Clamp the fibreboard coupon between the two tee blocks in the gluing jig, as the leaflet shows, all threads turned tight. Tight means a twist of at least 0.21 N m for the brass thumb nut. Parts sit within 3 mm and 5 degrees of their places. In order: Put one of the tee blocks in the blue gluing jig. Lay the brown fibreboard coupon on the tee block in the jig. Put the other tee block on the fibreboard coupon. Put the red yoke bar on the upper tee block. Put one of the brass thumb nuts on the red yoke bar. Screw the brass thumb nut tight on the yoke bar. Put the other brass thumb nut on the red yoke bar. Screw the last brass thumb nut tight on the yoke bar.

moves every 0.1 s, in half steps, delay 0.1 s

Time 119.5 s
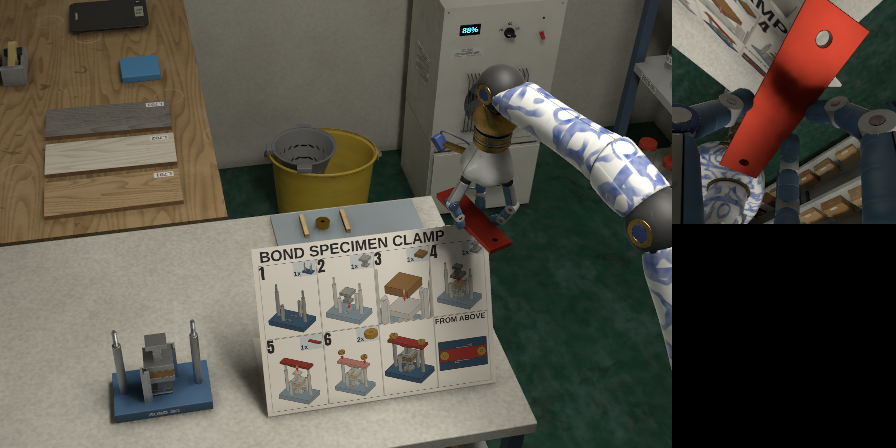C540 R568764570500600500590500543041t500465647i519517644m482517644e613711504

B499504497
B502505499
B505510499
B509518498
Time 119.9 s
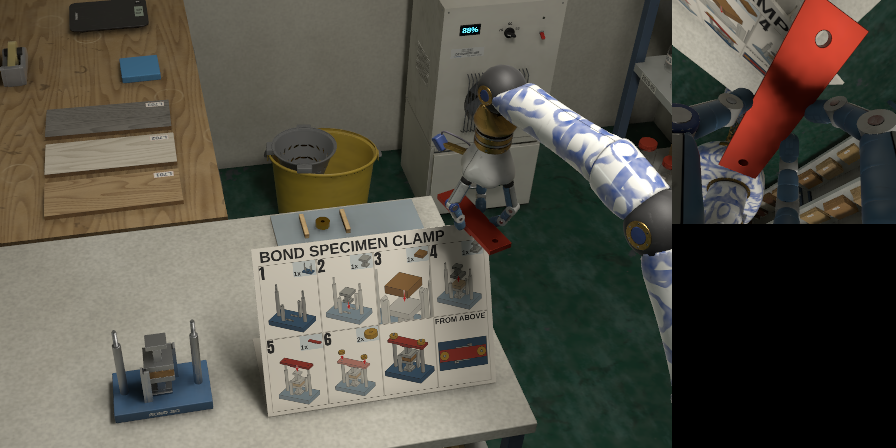C540 R567764569500600500591500542041t500464647i519516644m482516644e612711502

B512526496
B516533495
B519539494
B522545493
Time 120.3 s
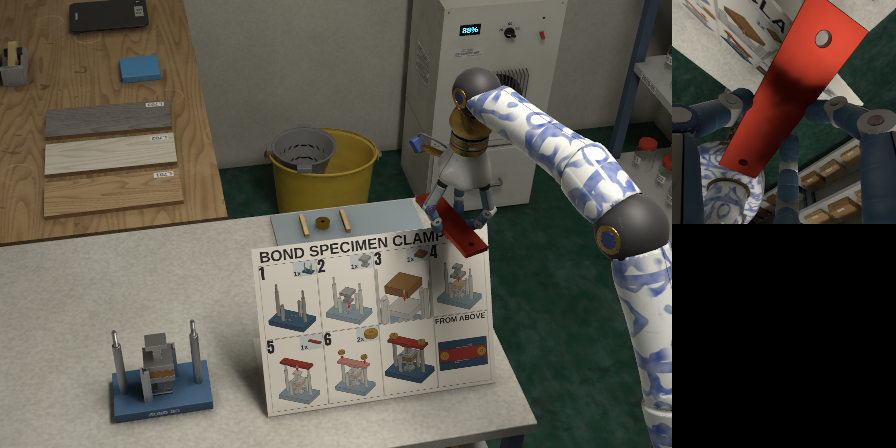C540 R556764567500600500591500541041t500464647i519516644m482516644e602711500

B525551492
B527556491
B529560490
B530562490
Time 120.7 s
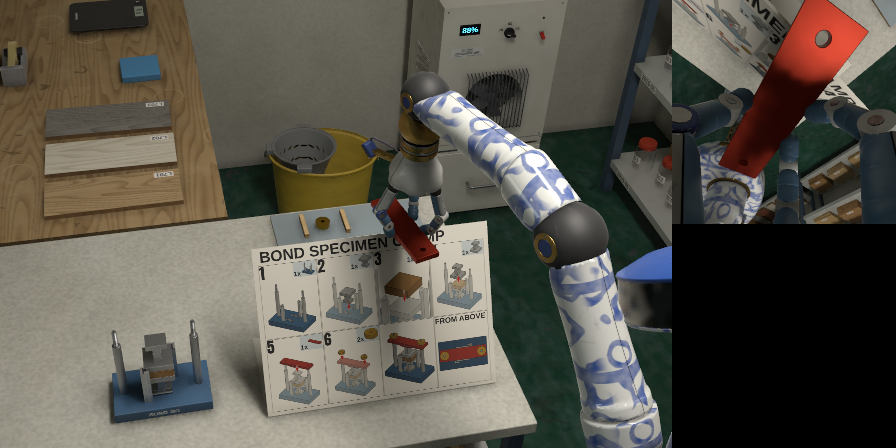C540 R535764563500600500592500539041t500464647i519516644m482516644e581711495

B532565490
B532566490
B532567490
B532566490
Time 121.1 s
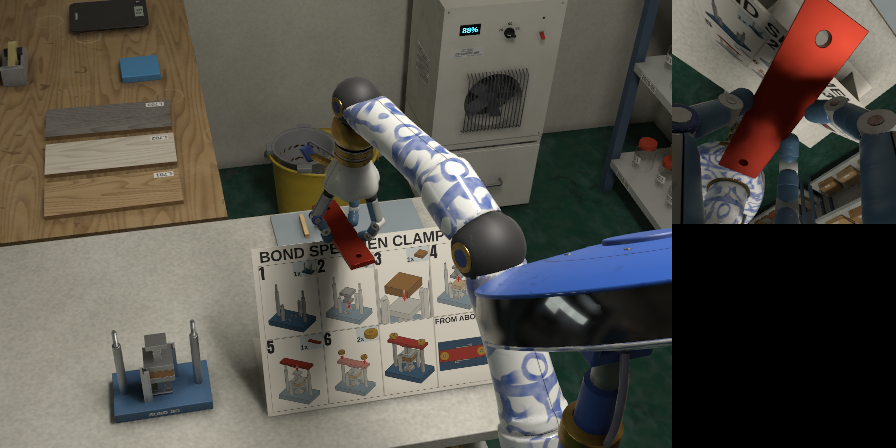C540 R509764559500600500593500536041t500464647i519516644m482516644e553711490

B532564490
B530561490
B528559490
B526555491
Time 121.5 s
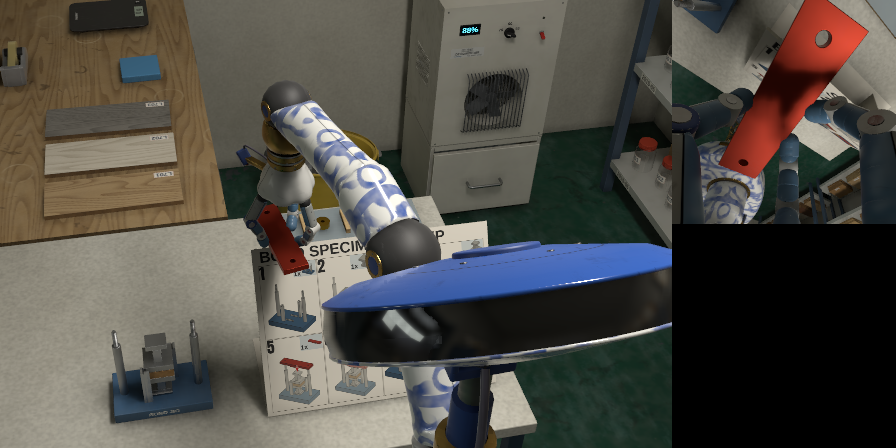C540 R484764556500600500594500533041t500464647i519516644m482516644e525711485

B524550492
B522544493
B519538494
B515531496
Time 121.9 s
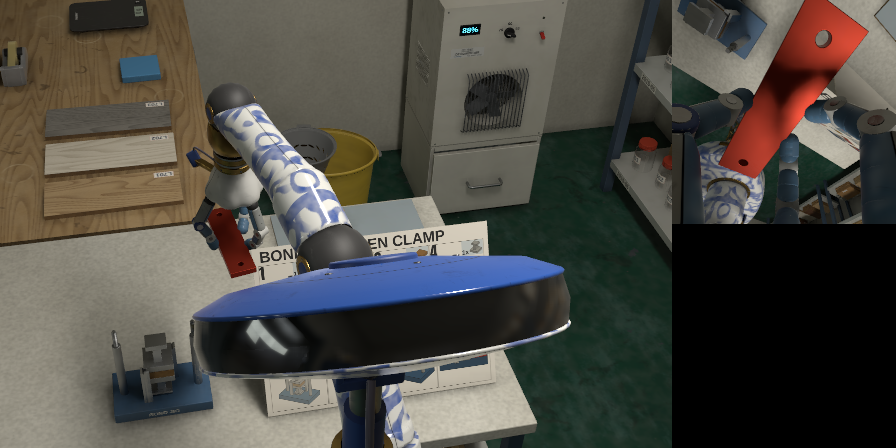C540 R465764554500600500595500531041t500464647i519516644m482516644e504711482

B511524497
B508517497
B505510498
Ri496488496
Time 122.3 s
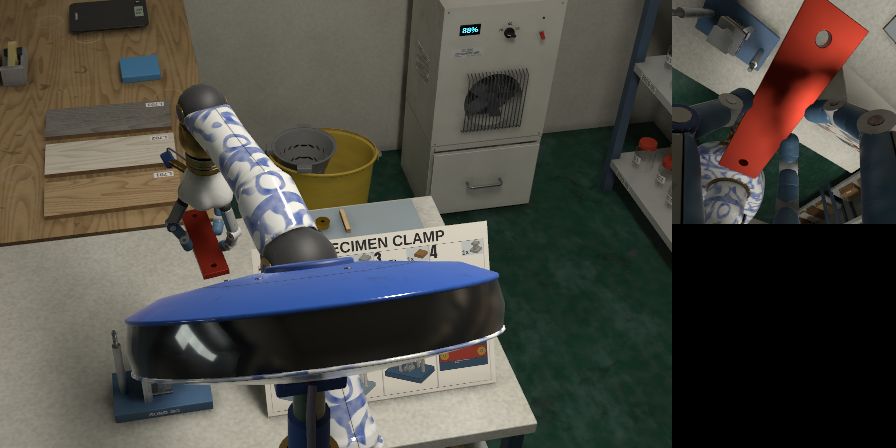C540 R456764553500600500595500530041t500464647i519516644m482516644e492711481

hold
hold
hold
hold
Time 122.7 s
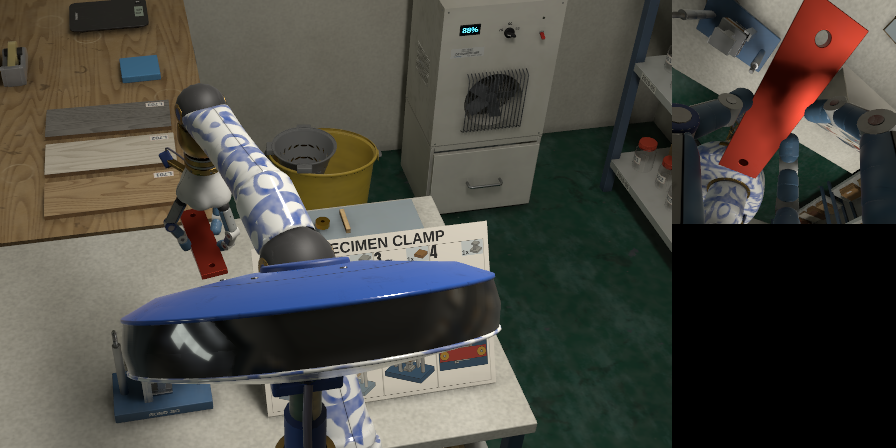C540 R456764553500600500595500530041t500464647i519516644m482516644e491711480

hold
R490506498500488500500
R478516496500474500500
R466528495498462500500
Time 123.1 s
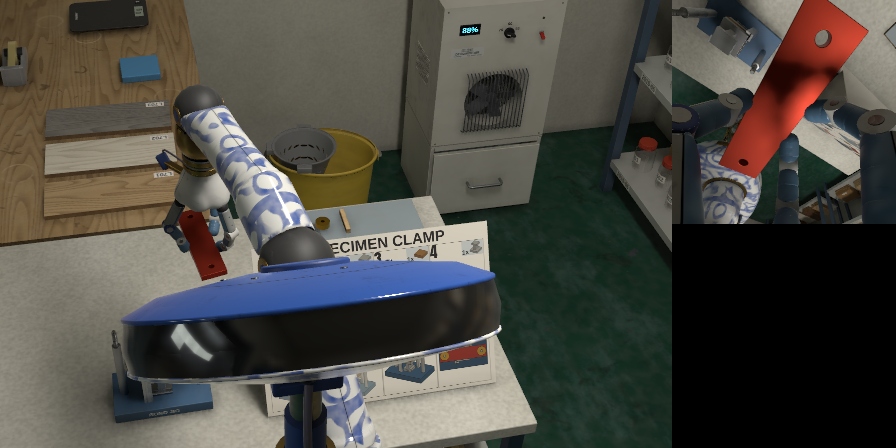C540 R454765553500600500593500536041t500464647i519516644m482516644e491711481

R458534494498452500500
R453538493500446500500
R453538493500444502500
R453538493500444502500
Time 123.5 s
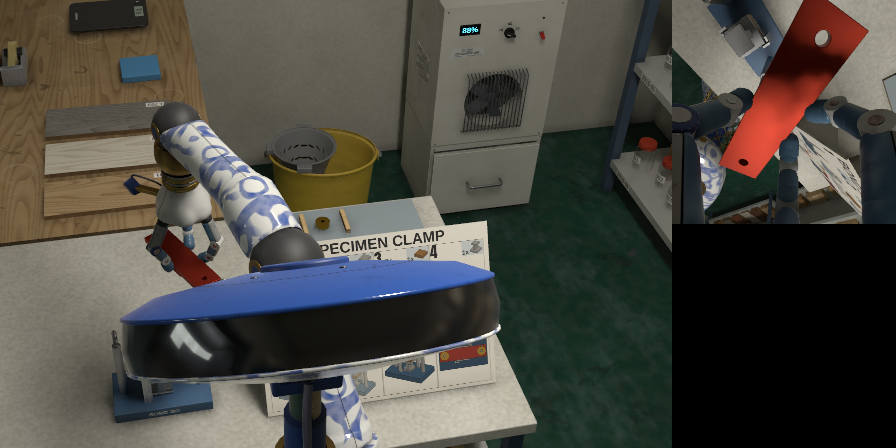C540 R445773551501600498575501566041t500464647i519516644m482516644e488713483

R451538492498444502500
R451538490498444502500
R453538493500444502500i497488497m505484495
R453538493500444502500
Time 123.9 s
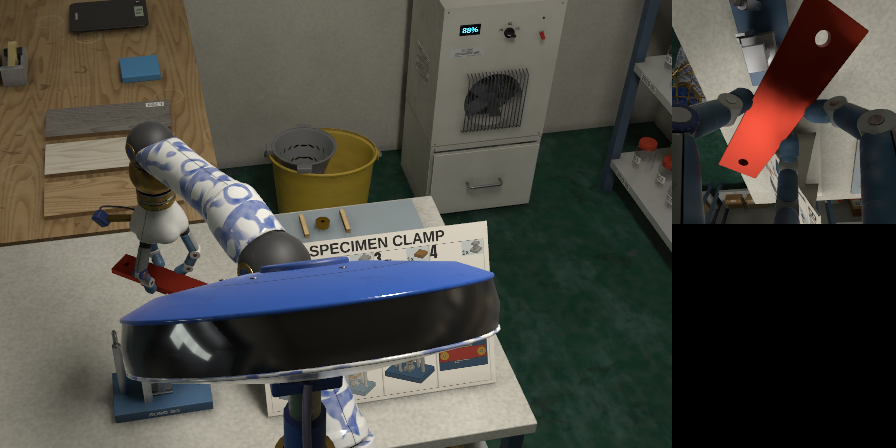C540 R435781550500600496542503590041t500464647i519516644m482516644e484718486

R453538493500444502500i493491496m509489494
R454538493498446502500
R458536494498450502500
R465528493500460502500
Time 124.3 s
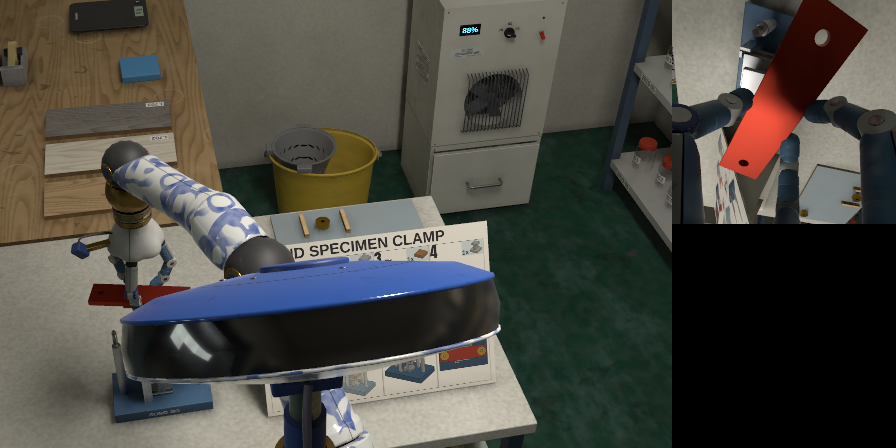C540 R426789548501600495503505600041t500464647i519516644m483517644e479723490

R474518495500472502500
R488508498500486502500
Rm507488496
hold
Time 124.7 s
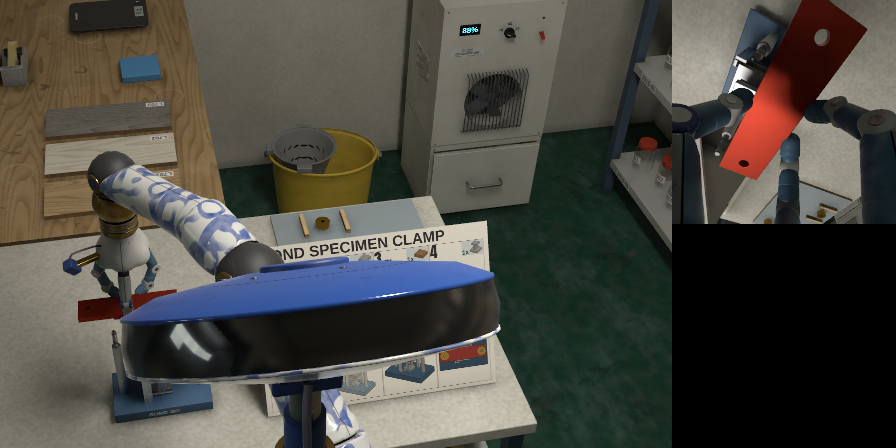C540 R421793547501600495486506599040t500464647i519516644m483517644e476727491

hold
hold
R514500492
R527502485500498500500
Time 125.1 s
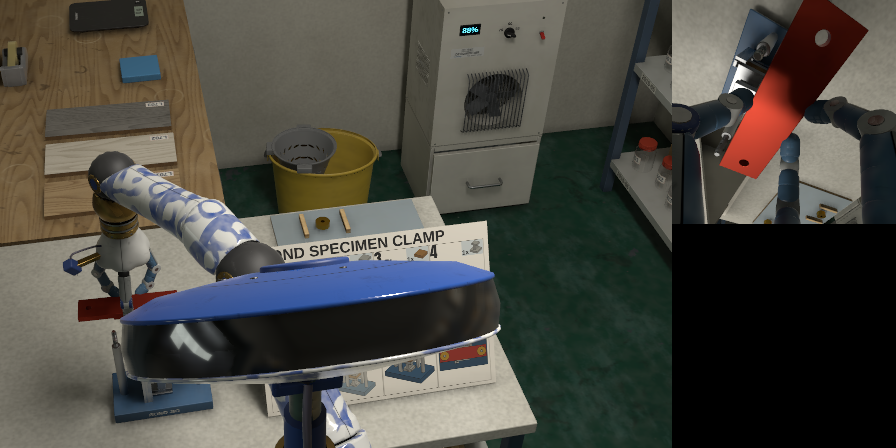C540 R421793547501600495486505599041t500464647i519516644m483517644e476727491

R537502479498498502500
R537504479
R534506480
R530506481498498500500m507487495e528480491
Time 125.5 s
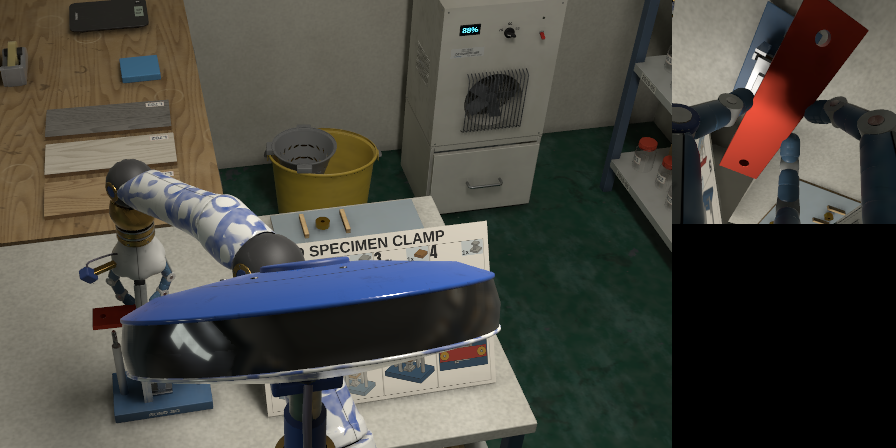C540 R428794543500600494485506599041t500464647i519516644m483517644e482721488

R520510490
R509512496
R500508498
hold
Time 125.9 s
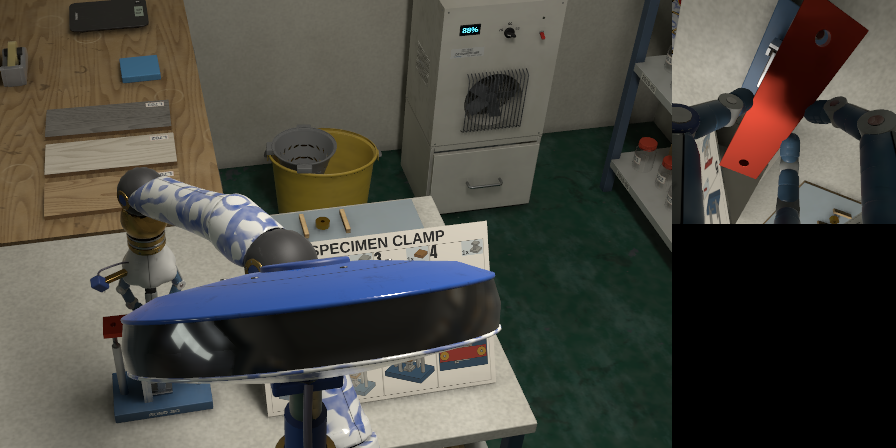C540 R432797541500600493484507598041t500464647i519516644m483517644e486718487

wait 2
R500500500
R502504500
R502508500500502500500i494490496m506486495
R500508500
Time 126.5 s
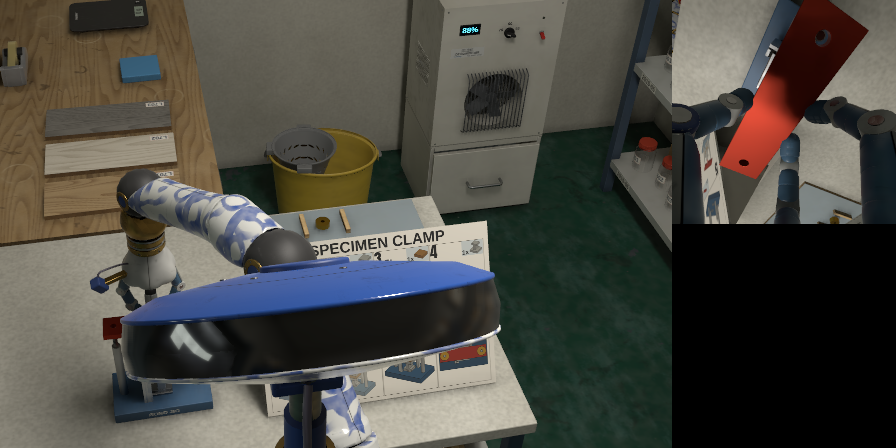C540 R432797541500600493484507598041t500464647i519516644m483517644e486718487

R500510500
R500514500
R502512500
R502512500
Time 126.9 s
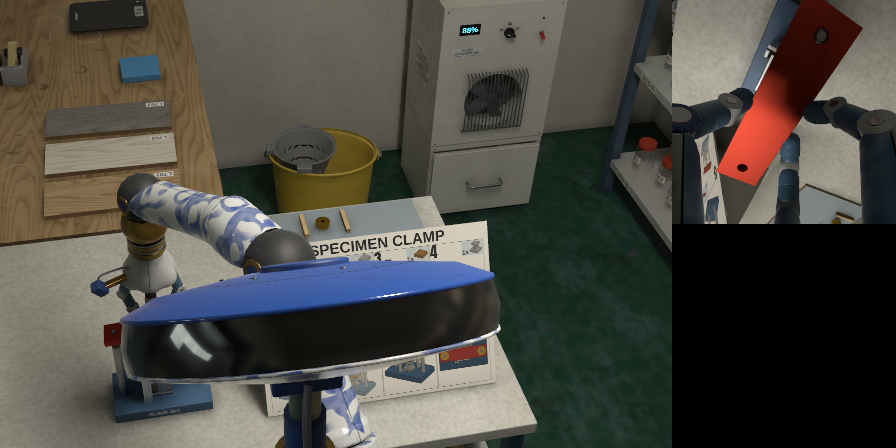C540 R432799541500600493485507599040t500464647i519516644m484516643e486718488

R502514500i494490496m503486497
R502516500
R502514500
R502510498
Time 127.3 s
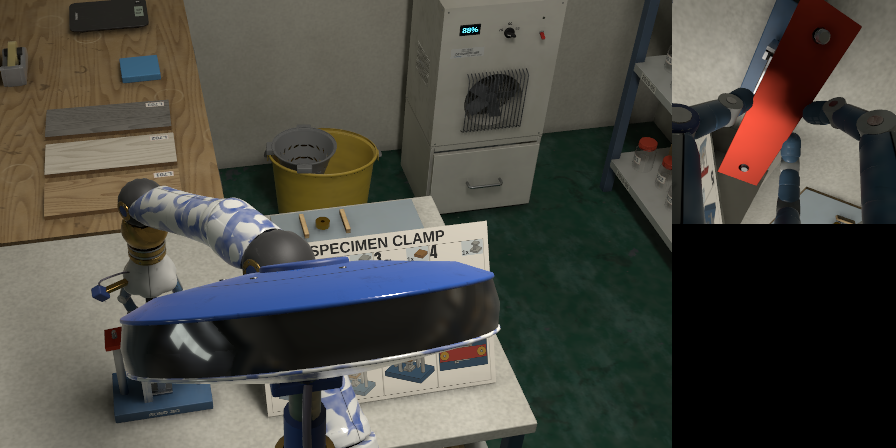C540 R432802541500600493485507599039t500464647i518516643m484517643e485719488

R502510498i496490497m503484496
R500510500
R500510500
R500510500
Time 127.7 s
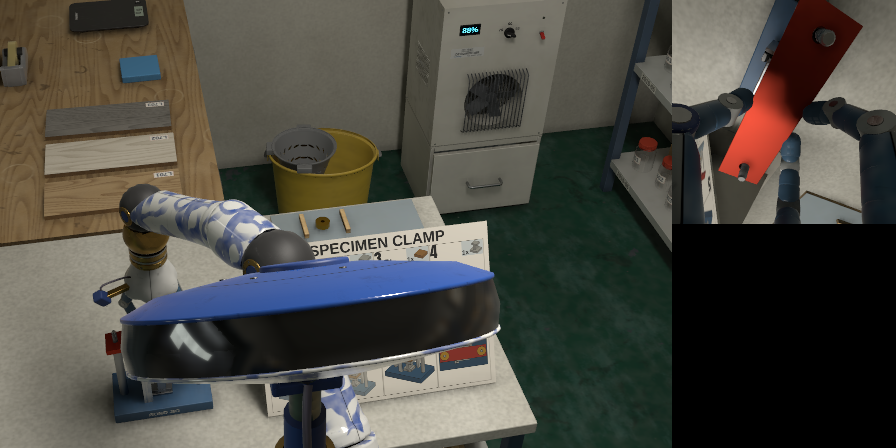C540 R432805541500600493485507599039t500464647i518516643m484517644e485720489

R502510498
R500510498
R500506498500500500500
R500498500
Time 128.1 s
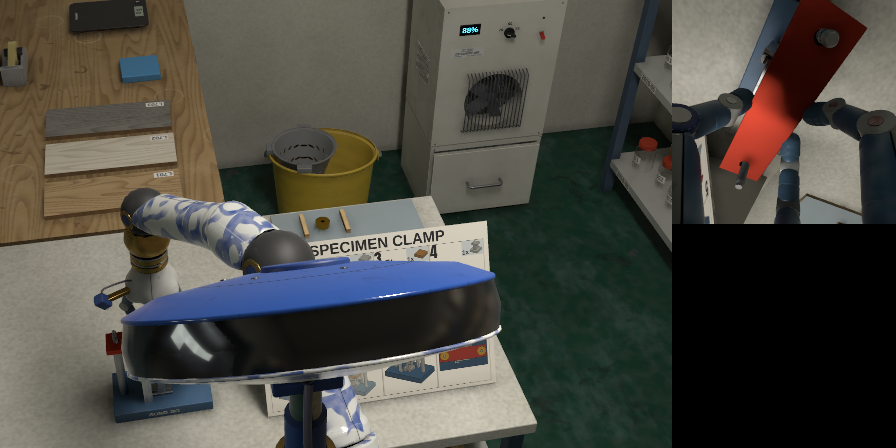C540 R432806541500600493485507599039t500464647i517516643m483517644e485720489

Ri498490498
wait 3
Rm503483495
R500500498t500516496i499493499m504490497
Rt500505499i500497500m501496499
Rt500499500i501500500m499500500
Rt500499500i501500500m498500500
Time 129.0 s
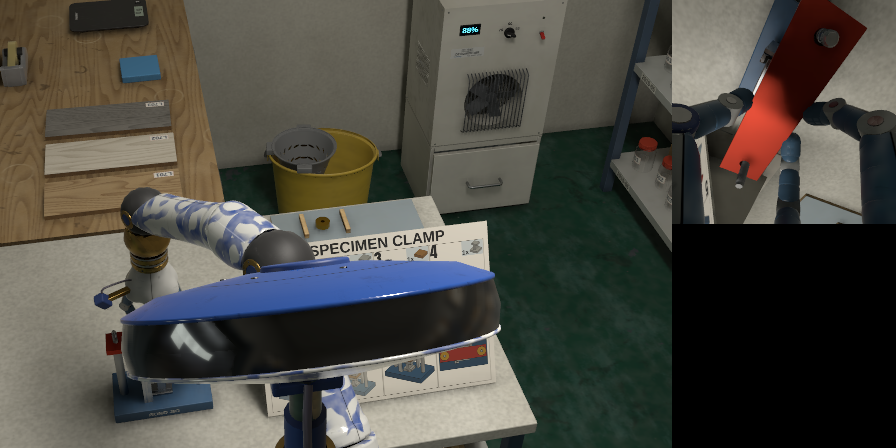C540 R432806541500600493484507599041t500463647i518516643m483517644e485720489

Rt500498500i502501500m498500500
Rt500498500i503501500m497500500
Rt500495499i508503501m491502501
Rt500491500i517505503m480507502
Rt500491500i518505503m476509502
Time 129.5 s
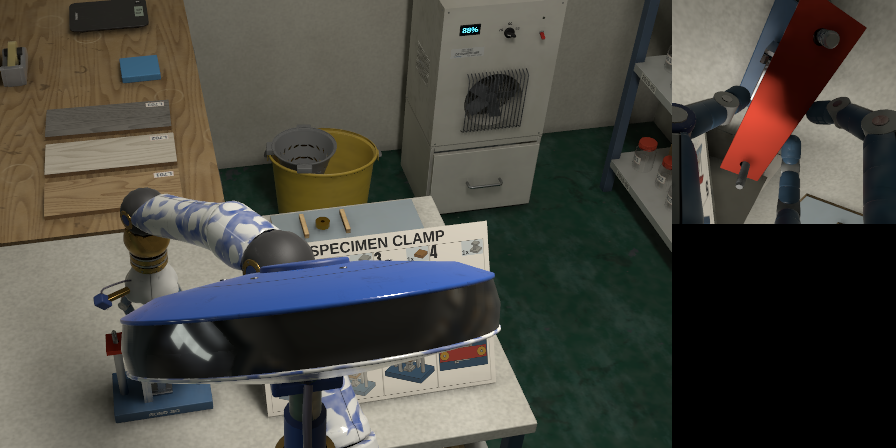C540 R432806541500600493485507599048t500460647i521518643m480519644e485720489

Rt500496500m484504501
Ri507502501m494500500
Rm500498500
hold
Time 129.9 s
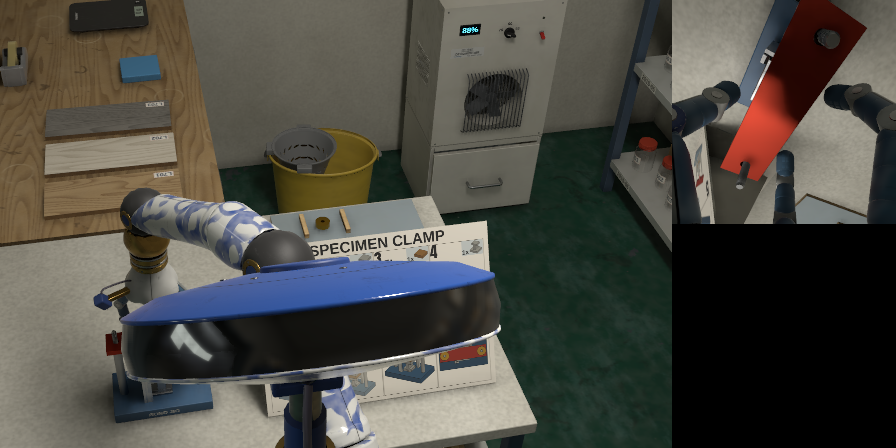C540 R432806541500600493485507599078t500452647i538523646m458525646e485720489

Ri501500500
Ri501500500
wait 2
R500476500
R502448500
R508420502504502503500
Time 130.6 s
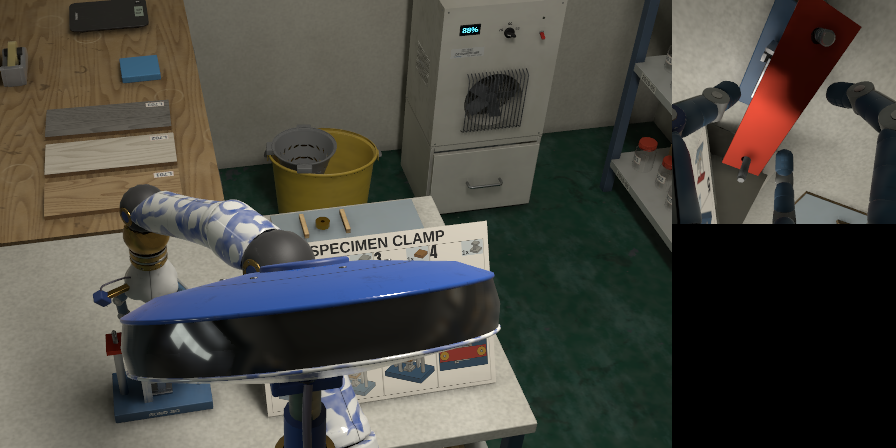C540 R432803541500600493485507599078t500452647i540523646m459524646e485719489

R515402505509504508500t500503499i498498500m502498500
R531396510516508513500t500509499i493496500m507495500
R544398515521510518500t500512500i490494500m510494500
R557406521528514526500t500512500i490494500m510494500
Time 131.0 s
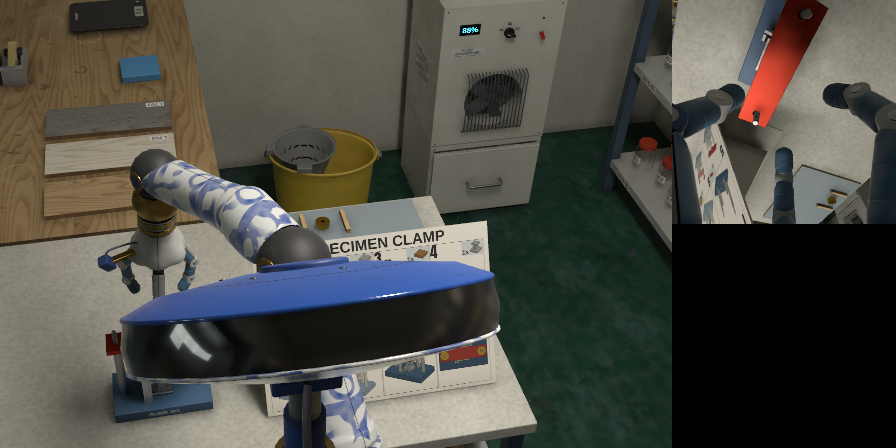C540 R436783543493600502489497599068t500458646i536521647m463521646e491712481

R568414527534516533500t500511500i490494500m510494500
R574428529536518536500t500502500i497498500m503498500
R572442528534516535500t500507498i491495497m509495497
R559458524527512530500t500503500i497498500m503498500
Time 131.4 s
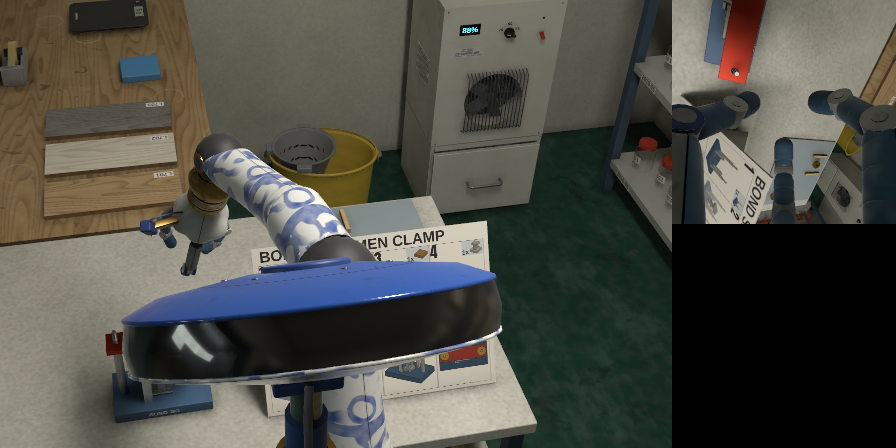C540 R449767549471592527503473596047t500469646i527515647m473516646e504700464

R541472518519510520500t500503499i495497499m504498499
R520486510510506510500t500508498i490494497m510494497
R506496503t500500501i499500500m500500501
Rt500504499i495497498m505497498
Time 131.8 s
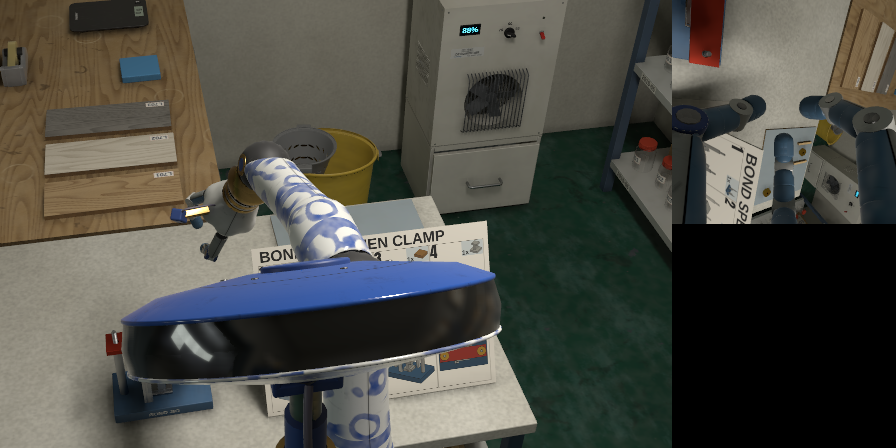C540 R456762552461584539513463592028t500476645i518510644m481511644e508697453

Rt500496502i506504503m495503503
Ri505503502m496503502
B498497500
B495492500
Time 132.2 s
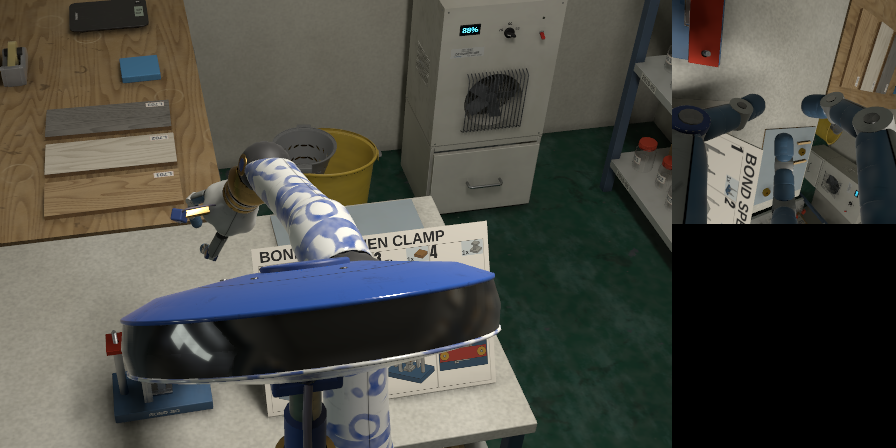C540 R456762552462584539513463592036t500473647i522513646m477513647e508697453

B491487500
B488481500
B485476500
B482471500
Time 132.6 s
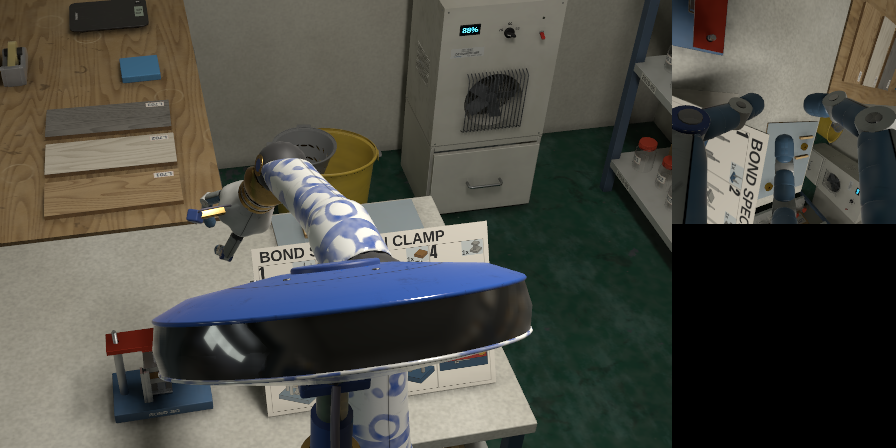C540 R463762552462584539513463592038t500473647i523514646m477514647e514697453

B479467499
B476464499
B474461500
B473458500
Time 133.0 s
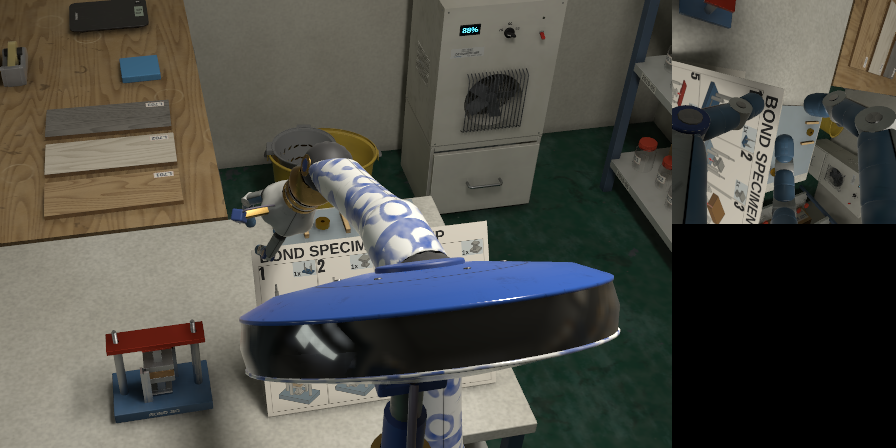C540 R480762553462584539513463592038t500473647i523514646m477514647e530697453

B472457500
B472456500
B472456500
B472457499
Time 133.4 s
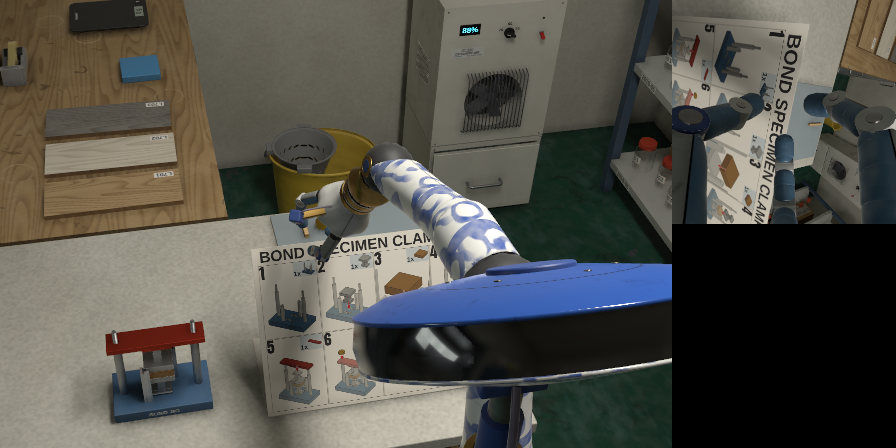C540 R502762553462584539513463592038t500473647i523514646m476514647e551697453

B473459499
B475462500
B478465500
B480469500
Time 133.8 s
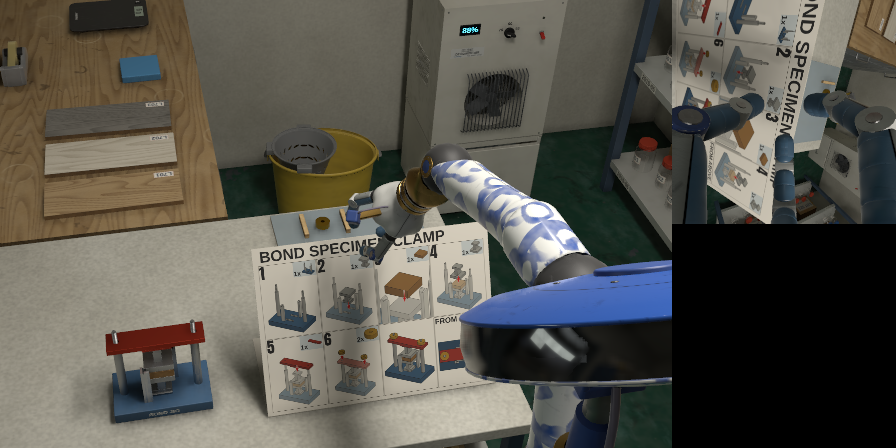C540 R522762553462584539513463592038t500473647i523514646m476514647e572697453

B482473500
B485477500
B489483500
B493489500
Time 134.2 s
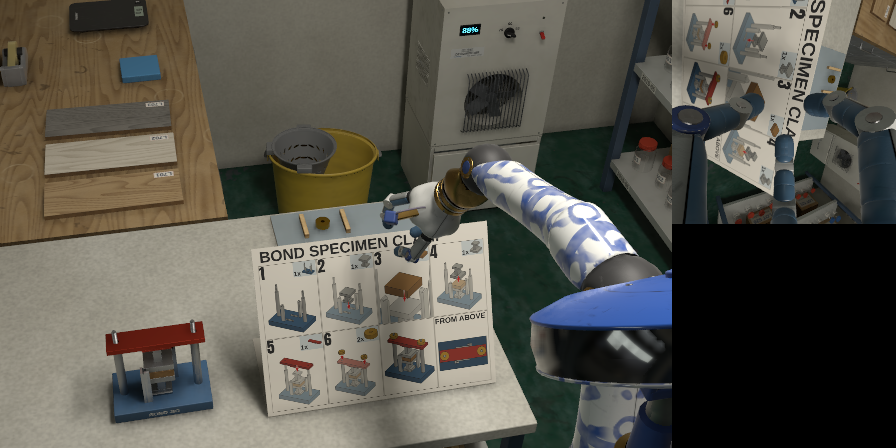C540 R535762553462584539513463592038t500473647i523514646m476514647e586697453

B496494500
B499496501
B500495505
B500490510
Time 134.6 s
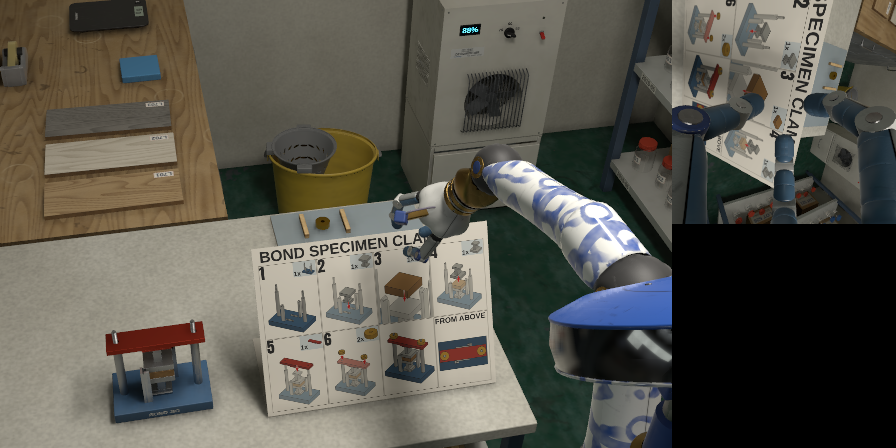C540 R538762553462584539513463592038t500473647i523514646m476514647e590697453

B499484514
B499479519
B499474523
B499469528
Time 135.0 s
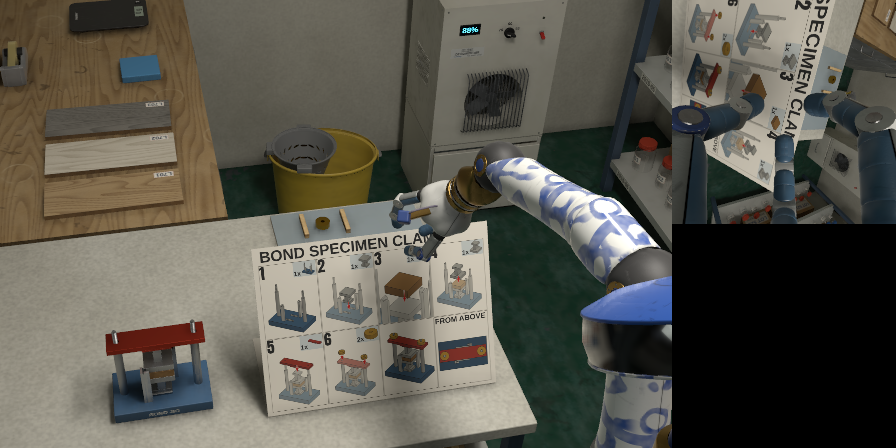C540 R538762554460584537509463593038t500473647i523514646m476514647e594697456

B499465532
B499460536
B498456539
B498453543
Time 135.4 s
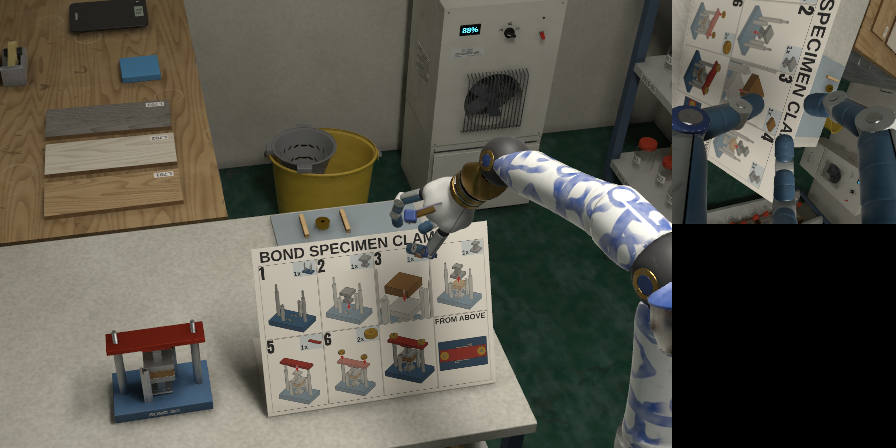C540 R538762555457584533500463593038t500473647i523514646m476514647e603697463

B499450545
B499446548
R502500502 B499444550
B499443552
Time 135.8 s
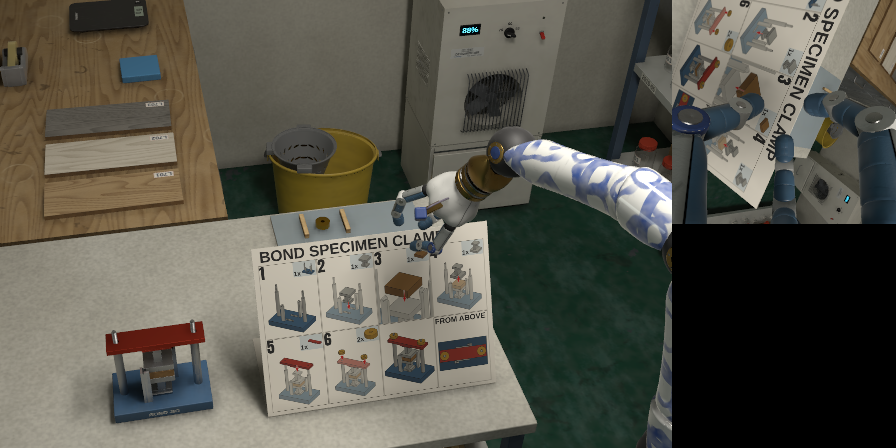C540 R539762557452584527487463592038t500473647i523514646m476514647e615697474

B499441553
B499440554
B499439554
B499439554
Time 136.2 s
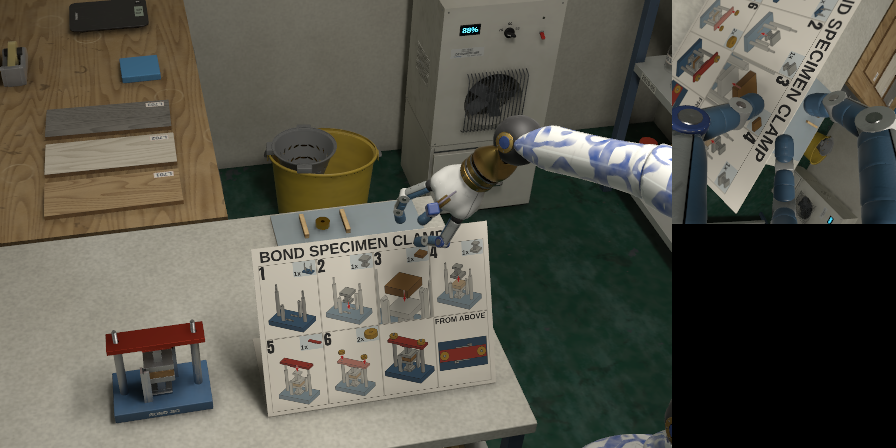C540 R540762560449584519473463589038t500473647i523514646m476514647e628697489

B499440554
B499441553
B499442552
B499444550
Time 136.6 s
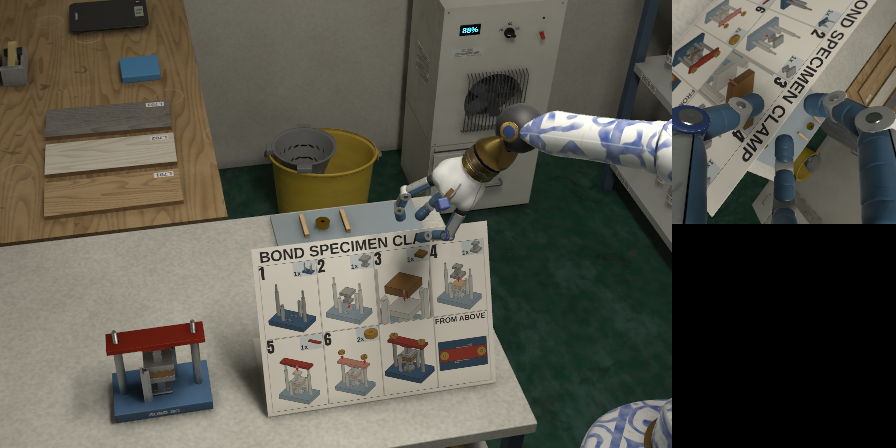C540 R540762563447584511460463584038t500473647i523514646m476514647e638697507

B499447548
B499449546
B498452543
B498456540
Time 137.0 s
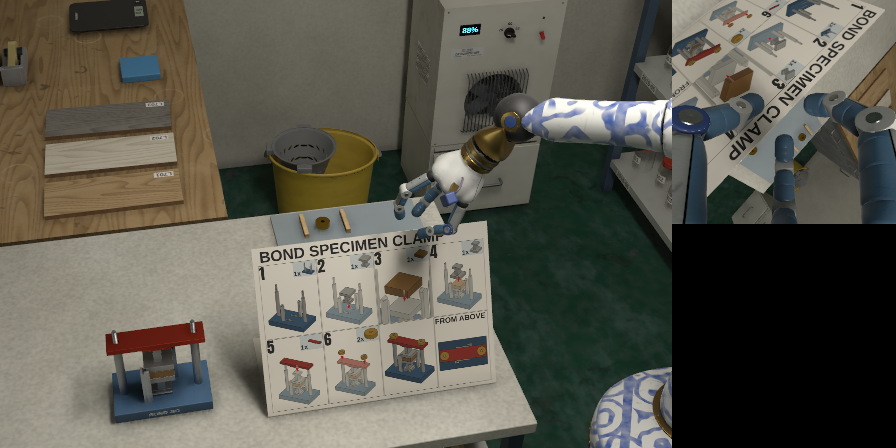C540 R540762565446584503448463577038t500473647i523514646m476514647e644697524

B499460536
B499464533
B499468529
B499473524
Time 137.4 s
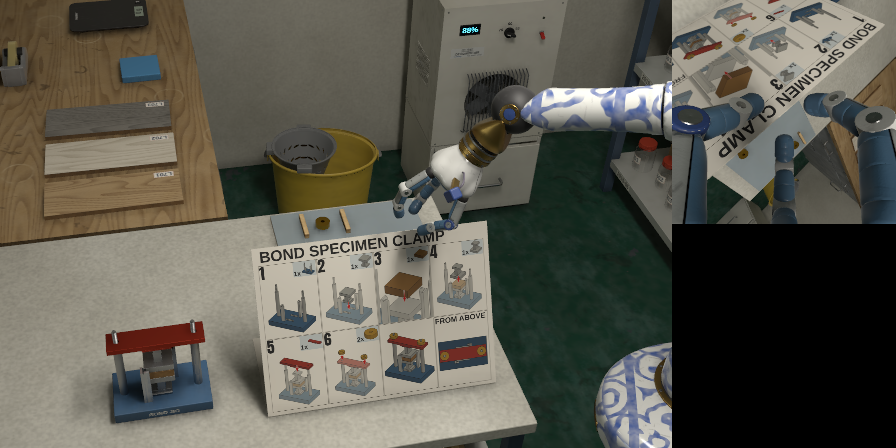C540 R539762567446584498441463572038t500473647i523514646m476514647e648697537

B499478519
B499483515
B499488511
hold
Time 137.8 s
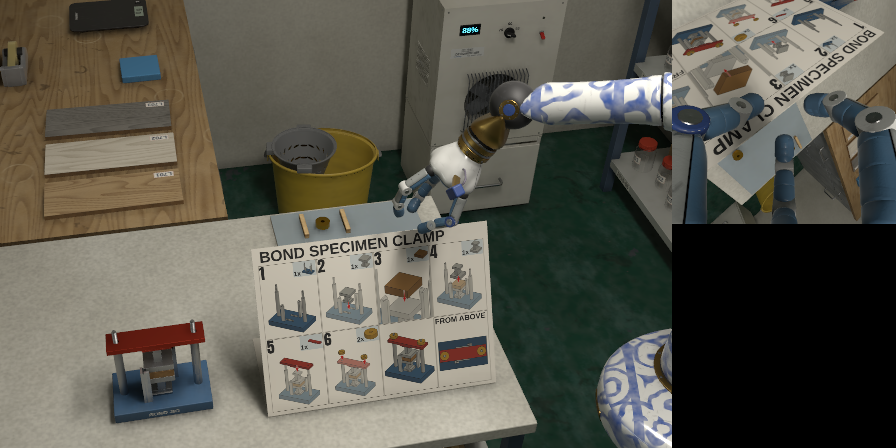C540 R539762568446584495437463568038t500473647i523514646m476514647e649697545

hold
hold
hold
hold
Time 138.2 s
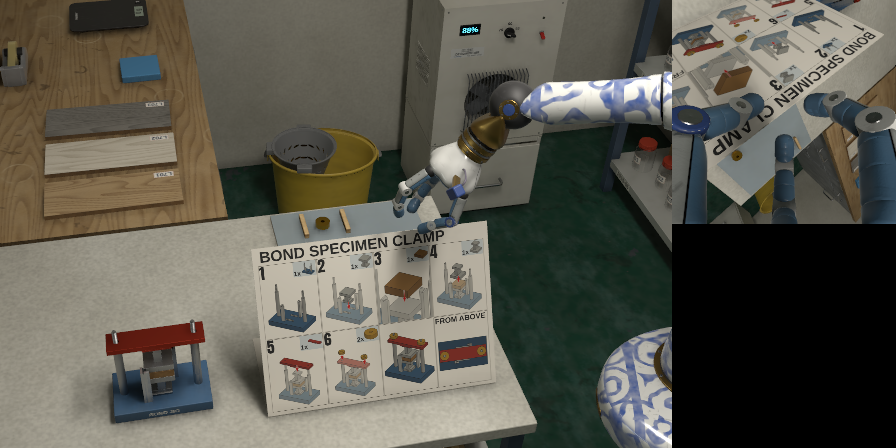C540 R539762568446584495436463568038t500473647i523514646m476514647e649697546

R502500523505492495500
R505500548512482488500
R507500579518472481500
R508500595523464478500
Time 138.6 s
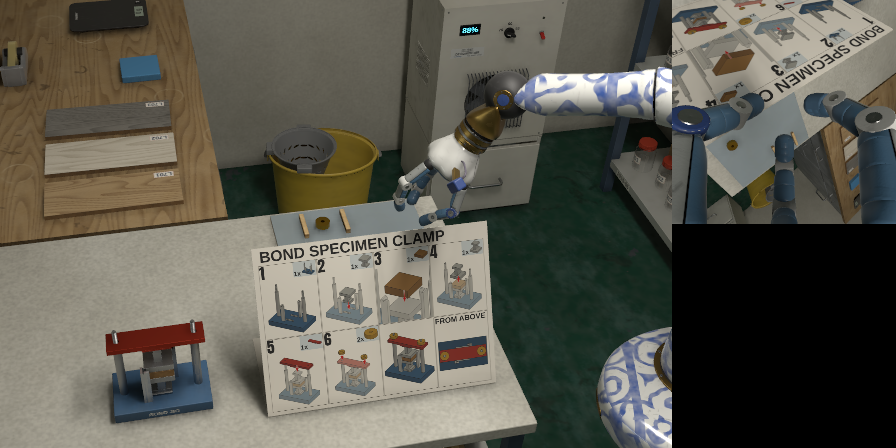C540 R540762574451587495429463560039t500473647i523514646m476514647e647698548

R508500605523458474500
R509502610521456474500
R510510608519456473500
R510518606518456473500
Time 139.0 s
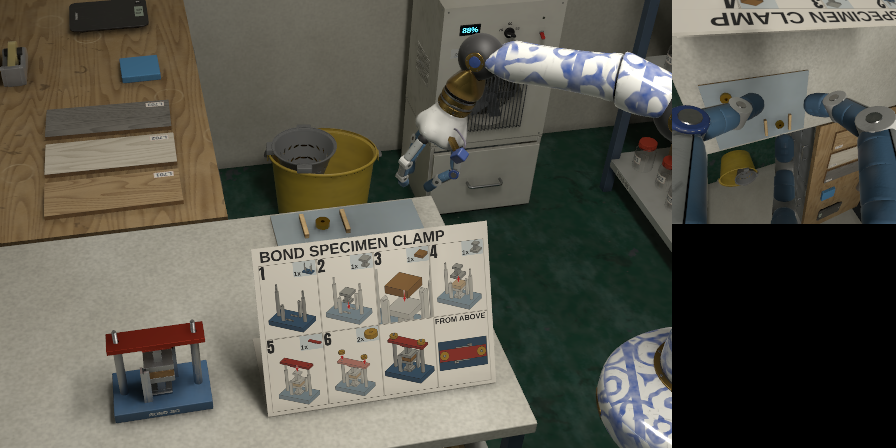C540 R542762597469595496409471530039t500473647i523514646m476514647e636704561

R508532604515456474500
R507546599513458476500
R507562589510462478500
R506576576508466479500
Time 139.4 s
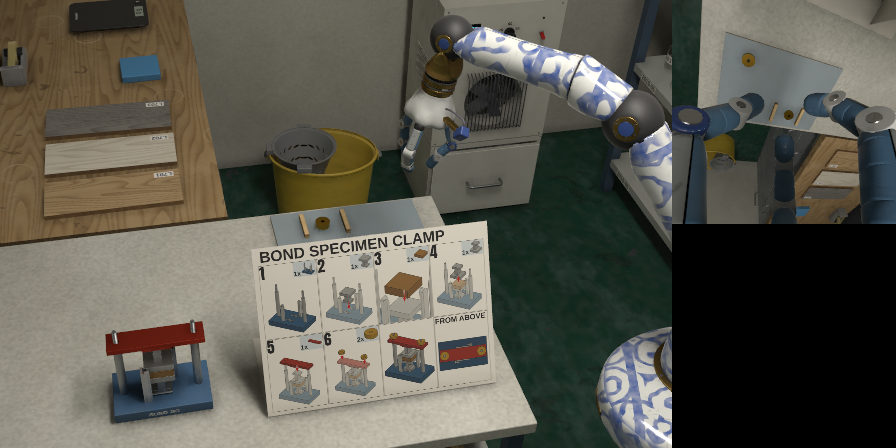C540 R545769618487599498401487498039t500473647i523514646m476514647e622717575

R503590560505474483500
R501600545505480487500
R500604531503488493500
R500606518503492496500
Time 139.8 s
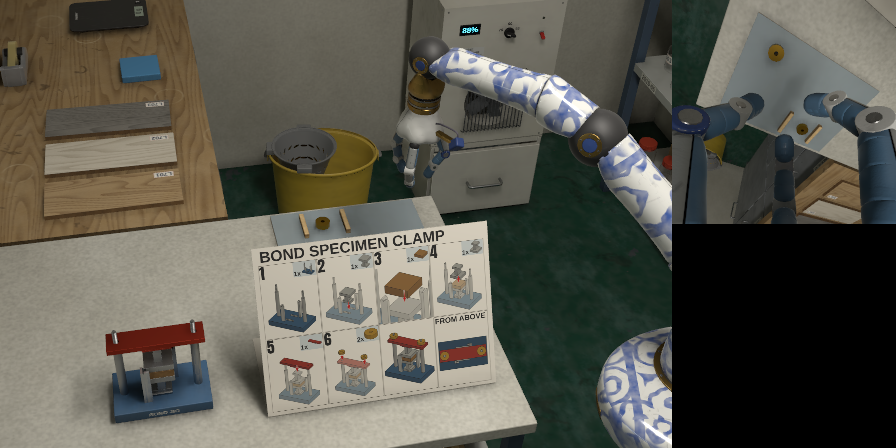C540 R546788630499600499402499480039t500473647i523514646m476514647e613732583

R500608508
R500608502
R500606500
R500600500
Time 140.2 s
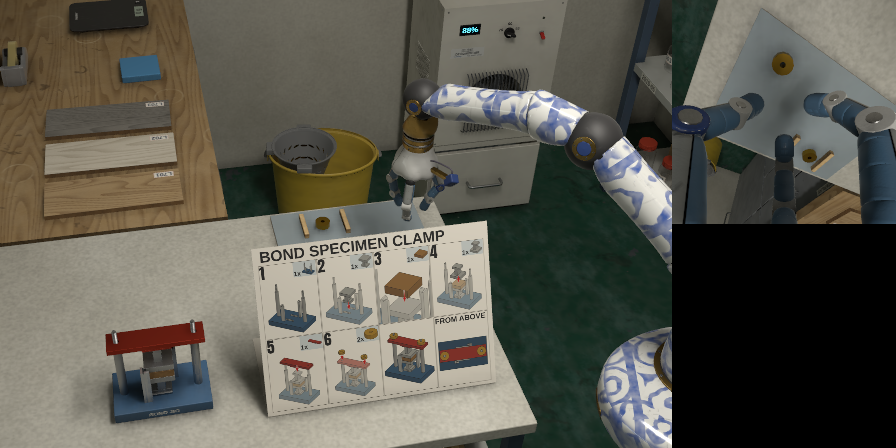C540 R546811632500600500403500477039t500473647i523514646m476514647e612736586

R500580500e497522516
R500556500
R500528500
hold
